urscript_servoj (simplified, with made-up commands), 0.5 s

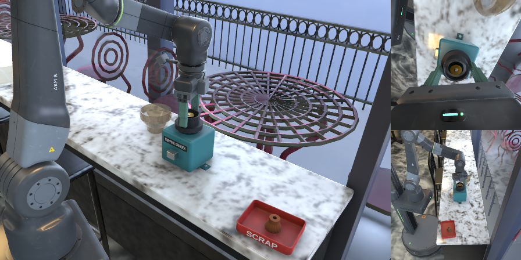R joints -13 19 91 0 70 -110, 478 31 139, -1 0 -100, 84 55 0, 69. Torso joints 504. Camera -8 -663 574, 52 70 -49, 82 -57 4
servoj([-0.2290, 0.3321, 1.5851, 0.0020, 1.2287, -1.9243])
rq_move(95)
set_torso([0.504])

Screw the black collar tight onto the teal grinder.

servoj([-0.2312, 0.3300, 1.5875, -0.0023, 1.2232, -2.0223])
rq_move(187)
